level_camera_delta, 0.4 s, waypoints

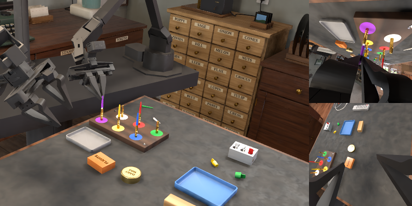R -163 396 747, 64 77 1, -17 15 -97, 66. L -114 500 1083, 46 57 -68, 82 1 57, 3. Camera 597, 4 42 90, 100 -10 0

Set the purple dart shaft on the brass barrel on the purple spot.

R500500500500500500500 L504500500498551502497
